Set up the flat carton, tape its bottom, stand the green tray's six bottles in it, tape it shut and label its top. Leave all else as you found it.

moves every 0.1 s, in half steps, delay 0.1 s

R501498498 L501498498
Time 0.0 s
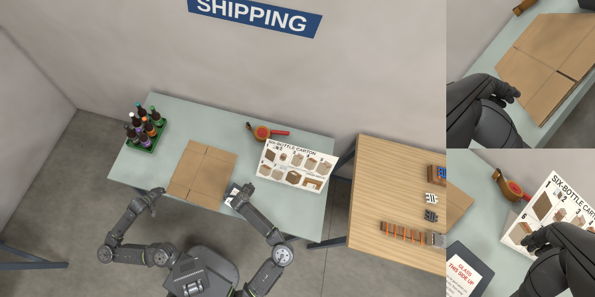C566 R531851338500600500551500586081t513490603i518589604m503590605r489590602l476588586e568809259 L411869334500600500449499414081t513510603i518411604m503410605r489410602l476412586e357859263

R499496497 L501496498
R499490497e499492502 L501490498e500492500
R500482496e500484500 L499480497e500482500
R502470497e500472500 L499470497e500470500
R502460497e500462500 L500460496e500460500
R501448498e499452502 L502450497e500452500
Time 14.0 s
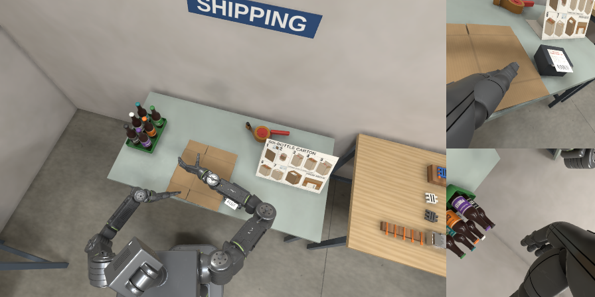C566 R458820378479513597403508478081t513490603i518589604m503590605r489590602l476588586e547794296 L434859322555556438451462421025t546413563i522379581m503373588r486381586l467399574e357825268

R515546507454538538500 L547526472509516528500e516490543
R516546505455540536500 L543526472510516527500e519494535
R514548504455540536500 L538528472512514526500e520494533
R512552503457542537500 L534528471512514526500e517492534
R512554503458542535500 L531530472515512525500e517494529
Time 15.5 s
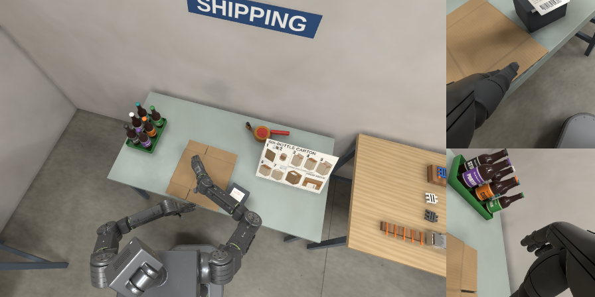C566 R467855379512584552440464572081t513490603i518589604m503590605r489590602l476588586e532815291 L449878309503588452452459423024t546413563i522379581m503373589r486381585l467399575e367824281

R509578489463552527500 L502536480526512518500l499498497
R507582488463554527500 L501536482526514515500
R508584486464554525500 L499538483526514515500
R507588485465556523500 L496538484526514515500
R505590484466556522500 L496540484526514515500r500501500
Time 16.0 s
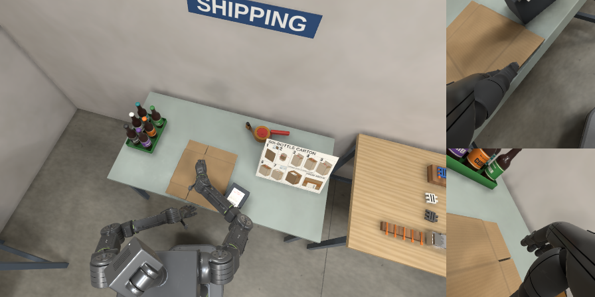C566 R469869378510595529471475592081t513490603i518589604m503590605r489590602l476588586e522822289 L449884307491594466450466421024t546413563i522379581m503374589r486381585l467399574e370826279

R503590483467556520500 L496538484525514513500r500498497
R504580481471550517500 L495534485522514511500
R503564483478540513500 L496526488518512509500
R501542487486526508500 L495518492
Lr499497496
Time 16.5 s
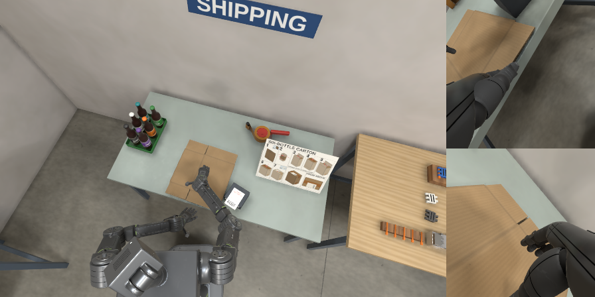C566 R470887374501600503511497599081t513490603i518589604m503590605r489590602l476588586e510825289 L448892305479596483445474421024t546413563i522379581m503374589r486381586l467399574e372828276

R500508496 L499504497
hold
hold
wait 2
Ll500501500
R500504500 L502506504
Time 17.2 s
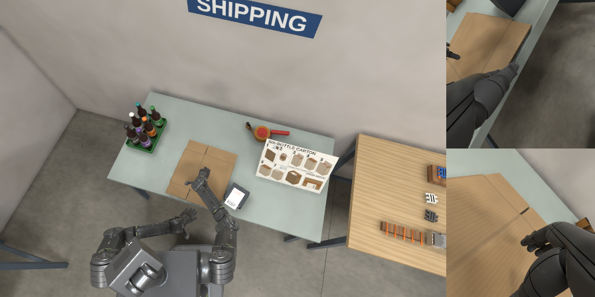C566 R470890373500600500517500599081t513490603i518589604m503590605r489590602l476588586e507825289 L448893304477596486444476421024t546413563i522379581m503374589r485381585l467398574e372828276

R500518504 L507520511
R501536510 L511534521l500497496
R500552516500502500500 L514542527r500501500
R502560515 L513538524r500498497
R500558512 Lr500497496
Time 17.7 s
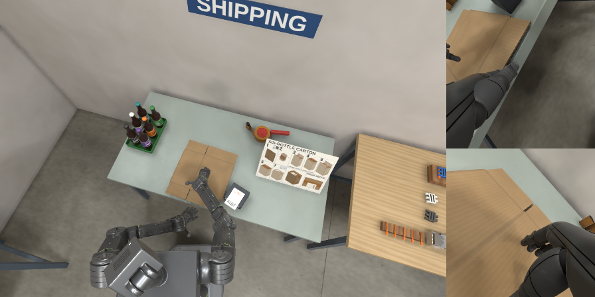C566 R470896375500600500517500599081t513490603i518589604m503590605r489590602l476588586e504825290 L449898307477596486444475421024t546413563i522379581m503374589r485382587l467399575e375829276

R501550505 L505512508l499498497
R499536502
R501522498
hold
L500500500500502500500
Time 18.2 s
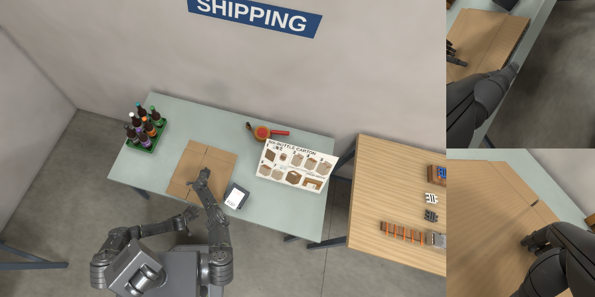C566 R470902376500600502517498598081t513490603i518589604m502590604r489590602l476588586e496822294 L450901309477596487444476421024t546413563i522379581m503373589r485381585l467399574e378829277

L501500503
Rm501500502
Rm502501502
Lr500501500
Rm502501503 Lr500498497
hold
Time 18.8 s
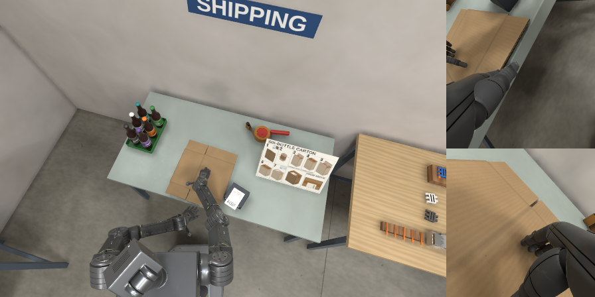C566 R470902377500600502518498598081t512489603i518589604m503589604r489590602l476588586e495821295 L450901309477596487443476422024t546413563i522379581m503373589r486381586l467399574e377829277

Rt500502500m502502502 L500502504
Rt500502501
hold
Rm503502502
Rt501502501
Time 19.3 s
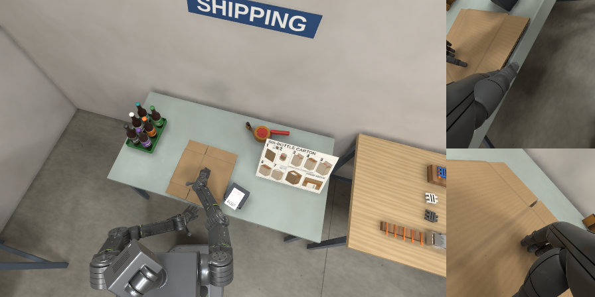C566 R470902377501600503518497598081t513489603i518589604m503589606r489590602l476588586e495822294 L450901309477596487443476422025t546413563i522379581m503373588r486381586l467398574e377829277

Rm503502501 Ll500501500
Rm503503501
L501502503
Rm503503501 L501508505l499497496
Rm503503500 L504514509e509498508
L505518515
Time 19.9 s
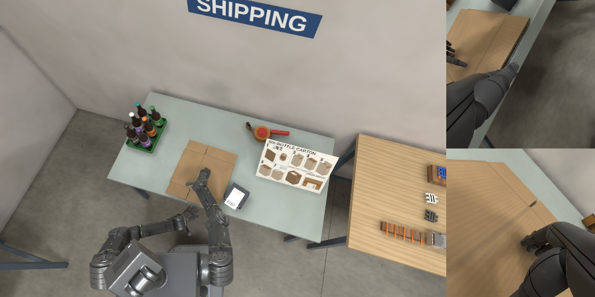C566 R470902377501600503518497598081t513489603i518589604m503589606r489590602l476588586e495822294 L450901309477596487443476422025t546413563i522379581m503373588r486381585l467400575e378829277

Rt500502500 L506520520m500498497
L508516521
L508510521l500498497
L508506519505500496500
Rm502503501 L506506518511500493500
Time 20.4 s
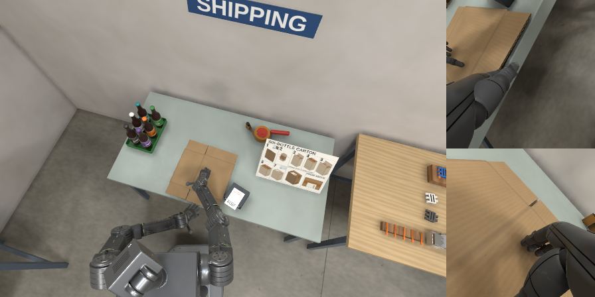C566 R470902377501600503518497598081t513490603i518589604m503589605r489590602l476588586e495822294 L451904312477596487443476422024t546413563i522379581m503373589r486381585l467399574e380829279

L503512511522500487500
L502516508529498483500r499497496
Rt500501500 L501520505534498478500
Rt500501500 L501522505537500478500m499495493r499496494
Rt500501500 L501524505537500478500m498494492r498495493
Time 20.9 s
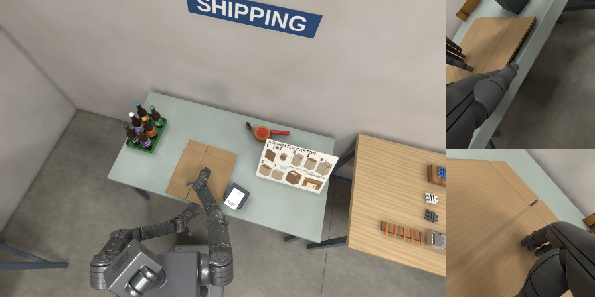C566 R470902377500600502518498598081t513491603i518589604m504592605r489590602l476588586e495821295 L452906314485599499442491419023t546413563i522379581m505376592r486382586l467399574e379831275

Rt500501500m502499502 L503522507535500477500m498493491r498495493
Rt500502500m502498502 L503518507532500477500m498493490r498495492
Rm502497502 L505514508527500482500m498493489r498496492e503514460
Rm502496502 L505506508522500487500m497493489r498496493e504510474
Rt501502501m501494502 L505496508514500492500m497493489r498498494
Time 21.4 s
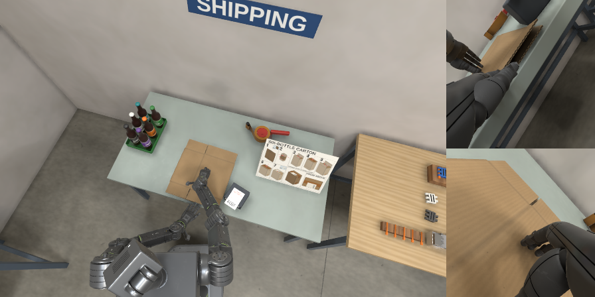C566 R470902377500600502518498598081t513493603i518589604m504594605r489590602l476588586e495821295 L453910316500597523443519420023t546413563i522379581m505376590r485378582l467398574e378834265

Lm497493490r500500501
Rm501493502 Lm497492490
Rt501502500m501493501 Lm497491489r501500501l500501500
Rt501501500m501492501 Lm497489488r501501502
Rm501491502 Lm497490490
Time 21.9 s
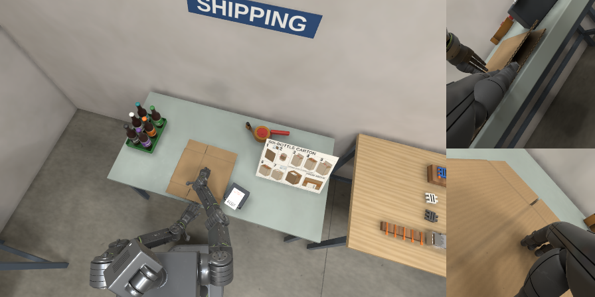C566 R470902377500600502518498598081t513492603i518589604m504593605r489590602l476588586e495821295 L453910317502596527443523421023t546413563i522379581m504376588r485377580l467399575e378835264

Lm497489488l499497496
Rm501490502 Lm497491490r500501501
Rm501489502 Lm497491489
Lm498491490
Rm501488503
hold
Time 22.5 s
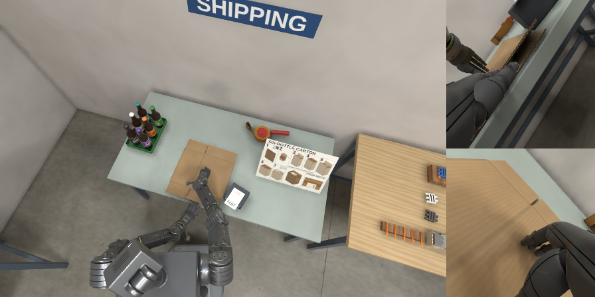C566 R470902377500600502517498598081t513492603i518589604m504593604r489590602l476588586e495821295 L453910316502596527443524421024t546413563i522379581m503374587r485378582l467399574e378835263

Rm500487503
Rm500486503 Lm498492491
Rm500485503
Lm498492490
Rm501484503 Lm498492489
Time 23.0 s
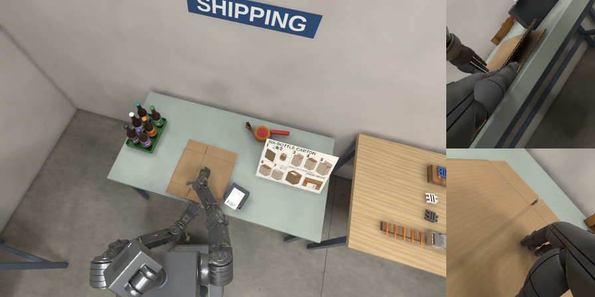C566 R470902377500600502517498598081t513492603i518589604m503593605r489590602l476588586e495821295 L453910316502596528443524421025t546413563i522379581m503372587r485378582l467399574e378835263

Lm498492488
Rm501483503 Lm498491487
Rt501503501 Lm498492488
Rm501482503
Rm501482502 Lr500501501
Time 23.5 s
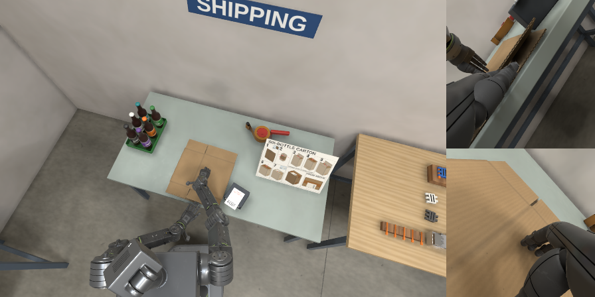C566 R470902377500600502517498598081t513491603i518589604m503592605r489590602l476588586e495821295 L453910317502596528443524421026t546413563i522379581m503371585r485378581l467398574e378835263

Rt501502500m501481502 Lm499492488l500501500
hold
Rm500481502
Rt501503501m500480502 Ll500497496
Lm499494491
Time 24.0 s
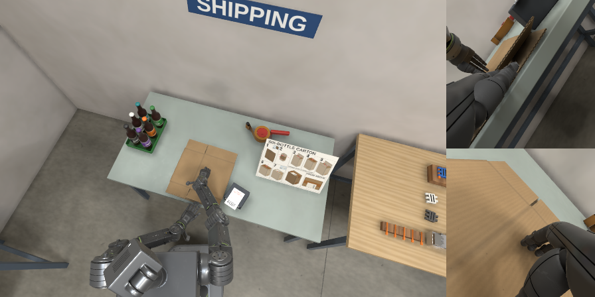C566 R470902377500600502517498598081t513491603i518589604m504592605r489590602l476588586e495821295 L453910317502596528443524421027t546413563i522379581m503369583r485379582l467400576e378835263

Rm501480502
Rm501480502
Rm501479502 Lm499495492
Ll499498497
Lm500496493
Lm500497495
Rm501479502 Lm500496494
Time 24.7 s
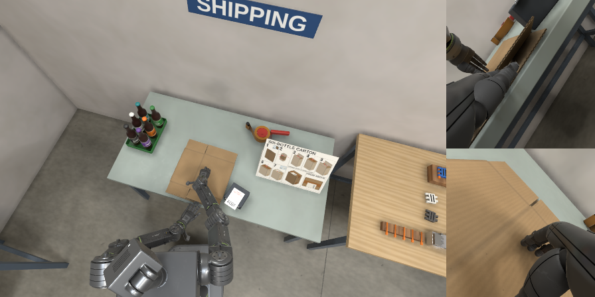C566 R470902377500600502517498598081t513491603i518589604m503591605r489590602l476588586e495821295 L453910317502596528443524421026t546413563i522379581m503369583r485379582l467399574e378835263

Rm501478502 Lm500495493
hold
hold
Lm499495493
Rm500478502 Lm499495494
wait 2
Lm499497497
Rm501478502
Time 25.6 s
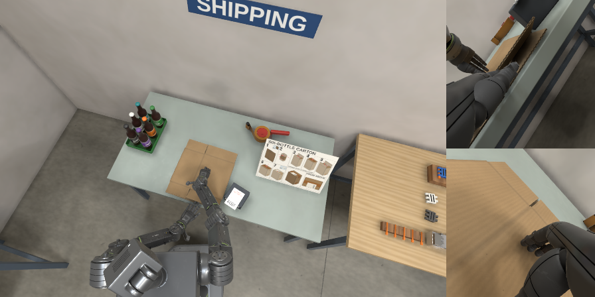C566 R470902378500600503517497598081t513491603i518589604m503590605r489590602l476588586e495821295 L453910317502596528443524421026t546413563i522379581m504370584r485379582l467398574e378835263

Lm499498497
Lm499498497l500501500
hold
Lm499496495
Ll499497496
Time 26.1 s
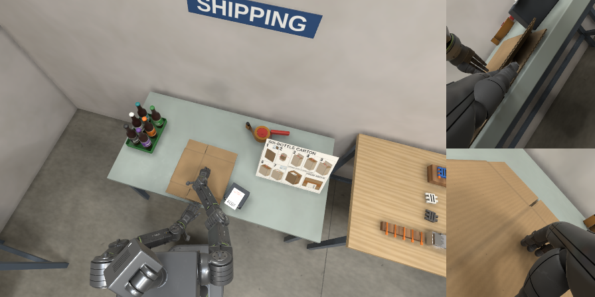C566 R470902378500600503517497598081t513491603i518589604m503590605r489590602l476588586e495821295 L453910317502596528443524421025t546413563i522379581m504372587r485380583l467400576e378835263

Rm500477502
Lm499495494
L502496504r500499499
Rt502502500 L504486509497498501500
L504476516496498502500m499495493r500498499l500498497
L502464527492498505500r499498498
Rm501478501 L498458538491498507500
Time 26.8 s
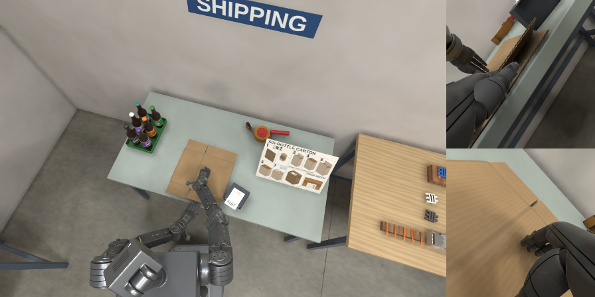C566 R470902378500600503517497599081t513492603i518589604m503589605r489590602l476588586e495821295 L453909317502596527443524421025t546413563i522379581m504372587r486379583l467399574e378835264

R502516489 L490456548492500505500m498495493
L484460553492500505500
Rt500502500 L480464556492500505500m496496494r498497497
L478474548493496503500m495495494
L479498520497490498500m494495494r498497496
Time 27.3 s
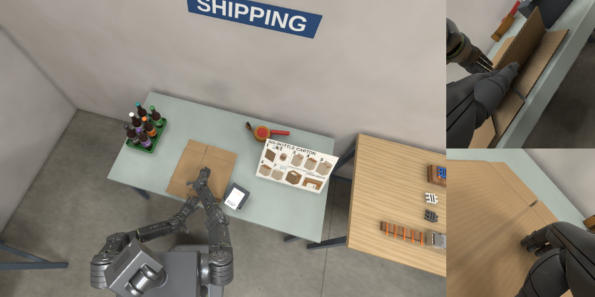C566 R470902378500600503517497598081t514492603i518589604m503589605r489590602l476588586e495821295 L452902324499597523442518420025t546413563i522379581m506371585r486379583l467399574e375831272

Rt500502501m501479502 L481518493497486493500m494495494r498499498
Rm501480502 L485530475500484493500m493496495r498499498
L488528474499486495500m494497496r500501501
L492520481m495498497
Rt499501500 Lr501501502
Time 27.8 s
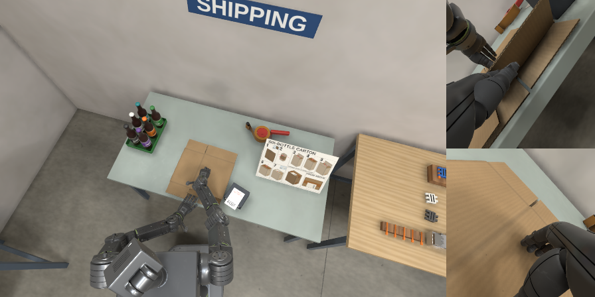C566 R470902378500600503517497598081t514492603i518589604m503589605r489590602l476588586e495821295 L448904325500598520448517416026t546413563i522379581m503369584r484377580l467398574e374832269

Rm501481502 L499504495m497498498r501501501
Lm498499498
Lm499499499l500501500
Lm500499499
hold
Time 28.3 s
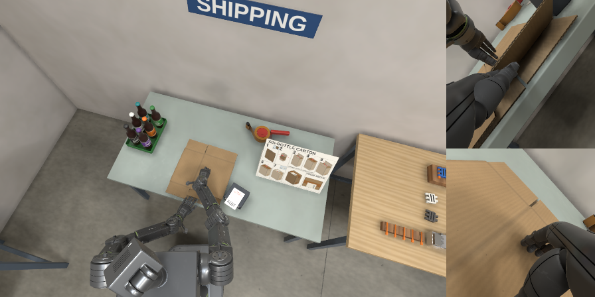C566 R470902378500600503517497598081t513492603i518589604m503589605r489590602l476588586e495821295 L447905324500598520450517415026t546413563i522379581m501370584r485379582l467399574e375833268

Rm501482502 Lm501499499l499497496
hold
Lm502500499
Rm501483502 Lm502500500
Lm502499498
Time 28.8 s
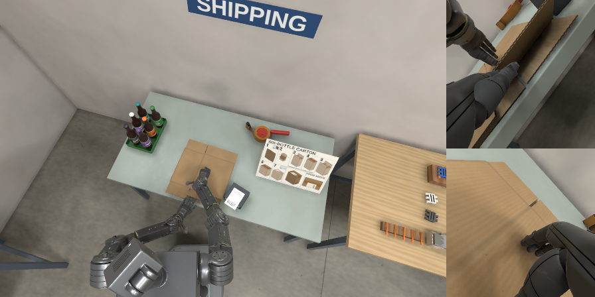C566 R470902378500600503517497598081t513492603i518589604m503589605r489590602l476588586e495821295 L447905324500598520450517415026t546413563i522379581m502371586r485379582l467399575e374833267

Lm501498497r500500501l500498497
Lm501498497
Rt499502500 Lr500499500
Rm501484502 Lr500499499
Lr500498498
hold
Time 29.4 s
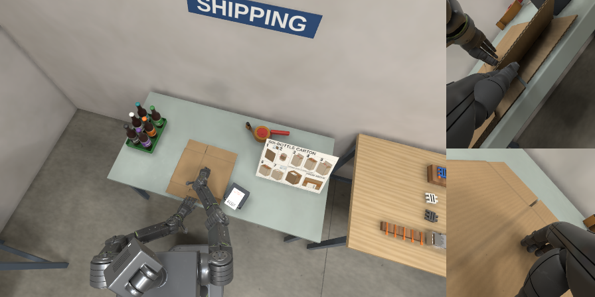C566 R470902378500600503517497598081t513492603i518589604m503589605r489590602l476588586e495821295 L447905324500598520450517415025t546413563i522379581m503372586r485378582l467399574e374833267

Lm501498498
Lr500500499
Lr500501500
Rm501484502 Lr500499498
Lr500498498
Rt498501501m501485502
Lm501498497
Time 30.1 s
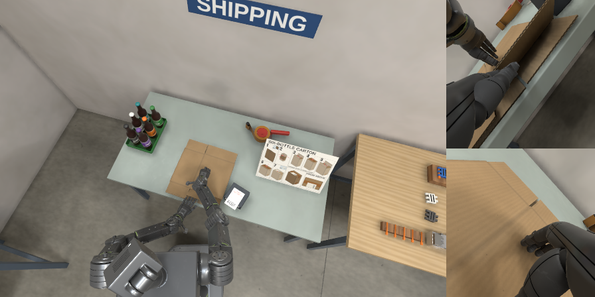C566 R470902378500600503517497598081t513492603i518589604m503589605r489590602l476588586e495821295 L447905324500598520450517415025t546413563i522379581m504371586r485379584l467398574e375833267

Lr500498498
Rt498501500 Lr500500499l500501500
Lm500498498r500499498
hold
Rm502486502 Lr500499498l499497496
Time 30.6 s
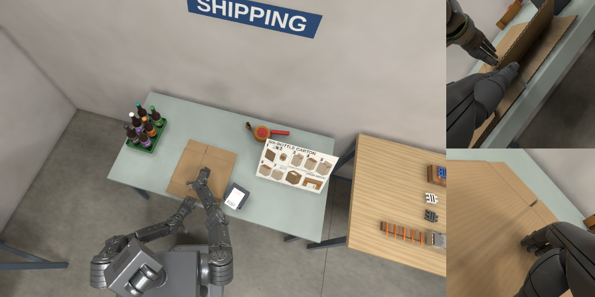C566 R470902378500600503518497598081t513493603i518589604m503589605r489590602l476588586e495821295 L447905324500598520450517415025t546413563i522379581m504371585r485379583l467400576e375833267

hold
Rt499501500 Lr500498497
hold
Rm501487502
Rt498502500
Rt498501500
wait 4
Rm502487502 Lm500498497
hold
Rm502488502
Lm500498498
Rt499503501m501488501
Rt499513502i500494501m500491500r500494500l500496502 L502504501501498498500l500501500e503500502
Rt499518502i500489501m500487500r500488500l500491504 L503512499501494498500e509502496
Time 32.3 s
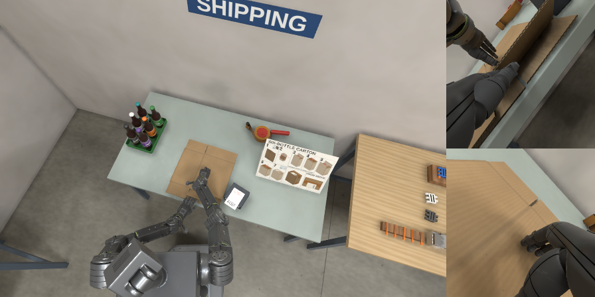C566 R470902377500600502518498598081t513493603i518589604m503589605r489590602l476588586e495821295 L447905324500598520450517415025t546413563i522379581m504371586r486380584l467398574e375833268

R504504489i500488501r500488500 L503526495500488496500m499498498e522508487
R511486490i500488500m500485501r500488500l500495503 L504540493501484494500m499498498l500497496e532514477
R520460482500498500500t500515501i500487500m500486501r500488500l501493502 L504544493501484494500
R529432471507498500500t500511500i500489500m500487501r500490500l501489502e600532450 L506542494500488496500
R535414449515496498500t500501499i500495500m500493500r500495500l500491501 L505534496
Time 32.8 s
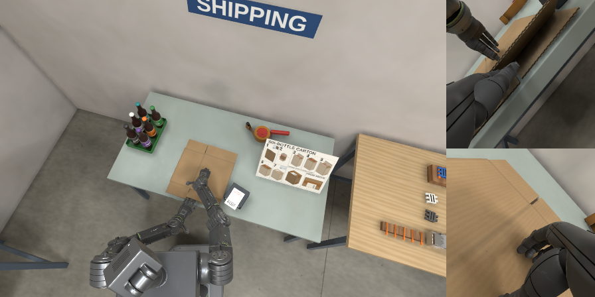C566 R470902376500600500517500598058t512505605i518574605m503578605r490574602l476579590e498823293 L448909324501598520456518412027t546413563i522379581m503369584r486380584l467400576e378834265

R543410425524496496500t500501500i500497500m500495500r500497500l500494500 L502526497
R547418410531496495500t501507499i500495499l500498500 L501516498l499498497
R551426400535496496500t502524495i500487498m500494499 Li500501501r500500499
R550438394537496497500t500502500i500499500m500499500 Li501501501m501501501r500499499
R544450391539496498500t499494501i500504501m500499500e590504381
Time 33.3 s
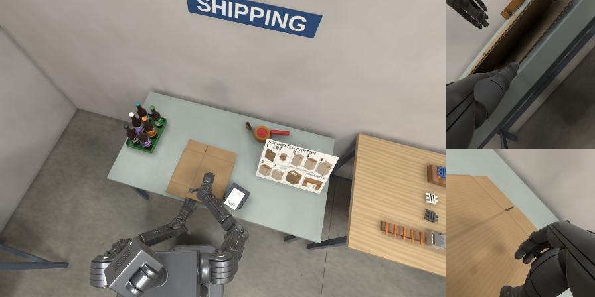C566 R479886365502599515515485598032t513519604i518561605m503566605r490566602l477568592e521829277 L449915323502598521460520411027t546413563i522378580m503368583r485379583l467399574e382835264

R534466392541498501500e571502382 Li501500500r500499498
R522480394543500507500e551502381 Li501502501m501502502r500500499
R508496397544502512500e526504383 Li501501500m501503503r500503502
R495510399545502518500e506506385 Li501502501m501504504r499500498
R487522401544502520500e491506394 Li501501500r499499497
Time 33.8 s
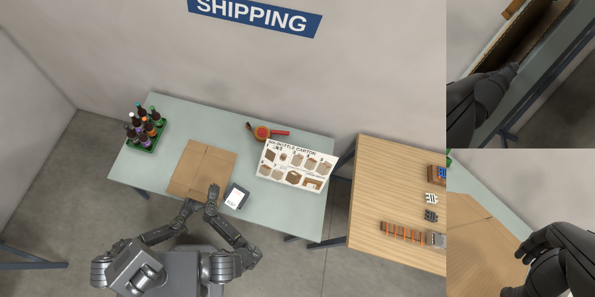C566 R485879346500591540515460590039t512514604i518565605m503565605r490566602l477568592e534830255 L449915324502598521460520411026t546413563i522379581m504369583r485379583l467399574e382835264

R485530405543502521500e485506409 Li501501500m500503504r499499496
R484536414539502521500 Li501501499m500504504r500499496
R486544426535502519500 Li501501500m500504504
R490548447527500514500 Li502500498m500504505r500500501
R492548470 Li502500498m500503503
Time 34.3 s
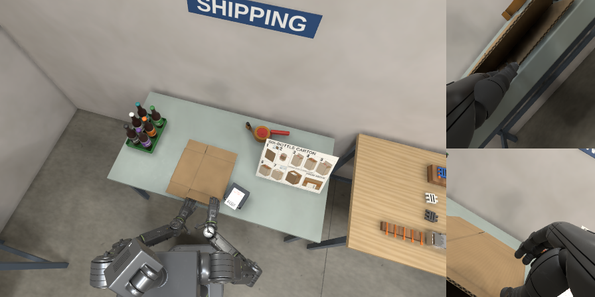C566 R483884330491577563523440576039t512513604i518565605m503565605r490566602l477568592e532831239 L449915324502598522460521411026t546413563i522379581m504370584r485379580l467398574e383835264

R496536488 Li502499496m500503504r500501503l500501500
R498522496 Lm500505505r500500501
Li502498495m500504505
Li500500499m500505506r500500499l499497496
Li499499500r500501500
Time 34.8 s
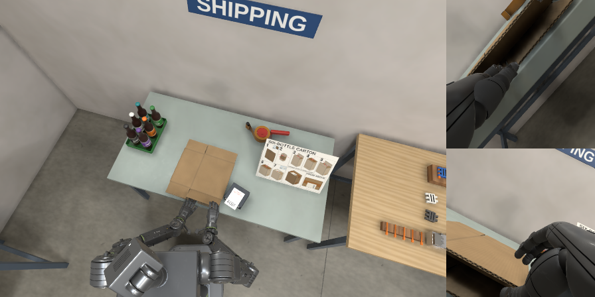C566 R482891327488572569525435572039t512513604i518565605m503565605r490566602l477568592e528833239 L449915324502598521460520411027t546413563i524378577m504370583r485378582l467401576e383835264

R500500500 Lm500506507r501501501
Li499500502r501500500
R501506503 Li499502504m501507508
R501512505 Li499503504
R505522515 Lm501507508l500498497
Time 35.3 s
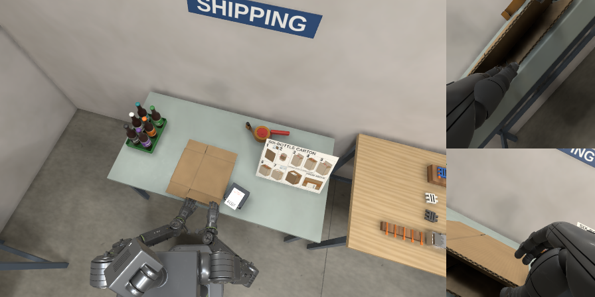C566 R482891327488572568525436572039t512513604i518565605m503565605r490566602l477568592e528833239 L449915324502598521460520411027t546413563i523377578m503370584r486378582l467399574e383835264

R508530526 Li500500499
R512532535 Li500501501r499500500
R513528540 Li500501502m501508508
R515520542 Li500501502
R516510540
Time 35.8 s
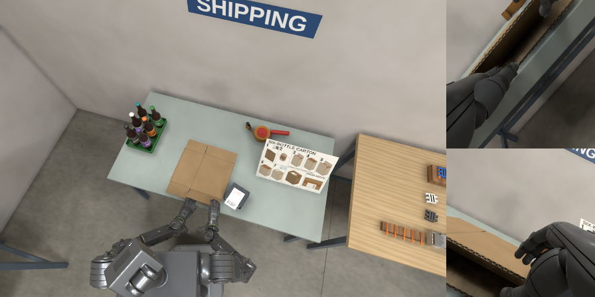C566 R484896332488572569525435572039t512513604i518565605m503565605r490566602l477568592e526834244 L449915324502598522460521411026t546413563i522378580m504370585r485378581l467399574e383835264

R513502533 Li500503503
R511498528 Li500504504
R508498519 Li500501500
Li500500499
hold
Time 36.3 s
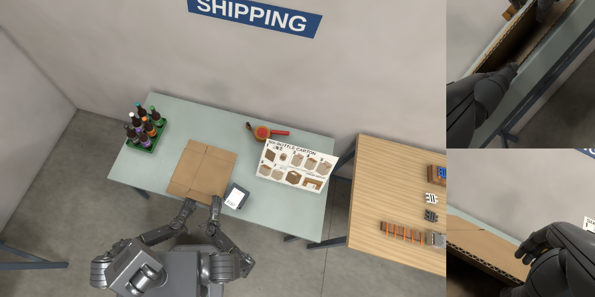C566 R486897338488572569525435572039t512513604i518565605m503565605r490566602l477568592e525834248 L449914324502598522460521411025t546413563i522380582m504371586r485378581l467399574e383835264

Li501500499
Li501500498
Li501500498
Rt501501500 Li500500498m500507508l500501500
Li500501498
Li500500497m500508508
R497500501t500501500 Ll499497496
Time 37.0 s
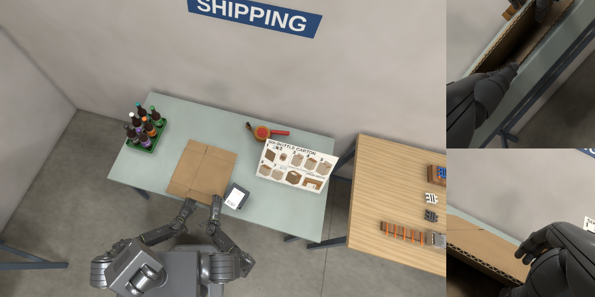C566 R487897339488572569525436572040t513513604i518565605m503565605r490566602l477568592e525834249 L449915324502598522460521411026t546413563i522379581m504371585r485378581l467400576e383835264

Li501499498
Li500498499
hold
Li500500501
Li500501503
